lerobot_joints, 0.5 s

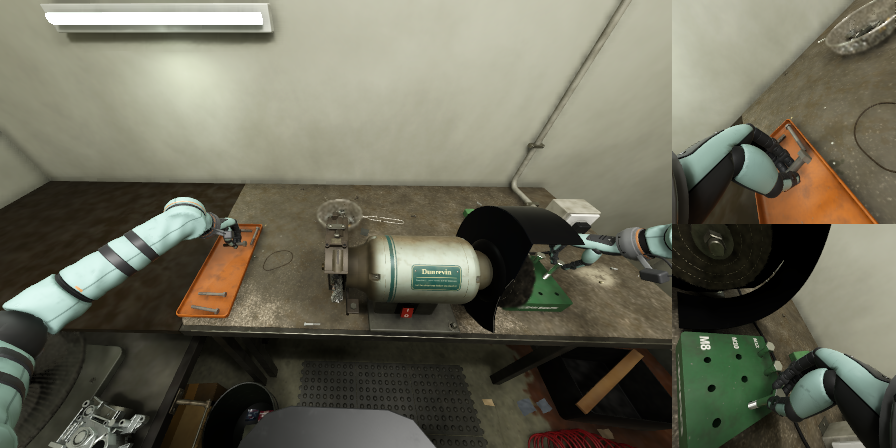R joints 15 75 -3 76 120 -77 -23, 457 -539 105, 3 -2 -100, 86 52 2, 9, tips 13 29 104, 18 49 105, 4 52 105. L joints 38 59 -35 96 71 -75 60, 542 315 55, -3 -6 -100, -100 -1 3, 5, tips 13 -30 104, 17 -48 105, 4 -48 105. Torso joints 324. Base. Head 2 40. Camera 103 3 551, 73 2 -68, 3 -100 0
{"right_j1.pos": 14.6, "right_j2.pos": 75.1, "right_j3.pos": -2.6, "right_j4.pos": 76.0, "right_j5.pos": 119.8, "right_j6.pos": -76.7, "right_j7.pos": -23.1, "right_grip.pos": 12, "right_thumb_x.pos": 13.0, "right_thumb_y.pos": 28.9, "right_thumb_z.pos": 104.2, "right_index_x.pos": 18.5, "right_index_y.pos": 49.2, "right_index_z.pos": 105.2, "right_middle_x.pos": 3.7, "right_middle_y.pos": 52.2, "right_middle_z.pos": 105.4, "left_j1.pos": 38.4, "left_j2.pos": 59.4, "left_j3.pos": -34.8, "left_j4.pos": 96.0, "left_j5.pos": 70.7, "left_j6.pos": -75.1, "left_j7.pos": 60.1, "left_grip.pos": 6, "left_thumb_x.pos": 12.8, "left_thumb_y.pos": -30.1, "left_thumb_z.pos": 103.8, "left_index_x.pos": 17.1, "left_index_y.pos": -47.7, "left_index_z.pos": 104.7, "left_middle_x.pos": 4.1, "left_middle_y.pos": -47.8, "left_middle_z.pos": 104.7, "t1.pos": 324.4, "forward.pos": 0.0, "left.pos": 0.0, "turn_left.pos": 0.0, "pan.pos": 1.7, "tilt.pos": 40.1}

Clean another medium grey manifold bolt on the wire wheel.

{"right_j1.pos": 14.6, "right_j2.pos": 75.1, "right_j3.pos": -2.6, "right_j4.pos": 76.0, "right_j5.pos": 119.8, "right_j6.pos": -76.7, "right_j7.pos": -23.1, "right_grip.pos": 0, "right_thumb_x.pos": 12.3, "right_thumb_y.pos": 37.8, "right_thumb_z.pos": 101.3, "right_index_x.pos": 17.9, "right_index_y.pos": 46.9, "right_index_z.pos": 104.6, "right_middle_x.pos": 4.0, "right_middle_y.pos": 45.8, "right_middle_z.pos": 102.6, "left_j1.pos": 38.4, "left_j2.pos": 59.5, "left_j3.pos": -34.8, "left_j4.pos": 96.0, "left_j5.pos": 70.7, "left_j6.pos": -75.1, "left_j7.pos": 60.1, "left_grip.pos": 0, "left_thumb_x.pos": 13.8, "left_thumb_y.pos": -42.7, "left_thumb_z.pos": 99.4, "left_index_x.pos": 16.7, "left_index_y.pos": -40.1, "left_index_z.pos": 102.4, "left_middle_x.pos": 3.8, "left_middle_y.pos": -43.7, "left_middle_z.pos": 103.0, "t1.pos": 324.4, "forward.pos": 0.0, "left.pos": 0.2, "turn_left.pos": 0.0, "pan.pos": 1.7, "tilt.pos": 40.1}
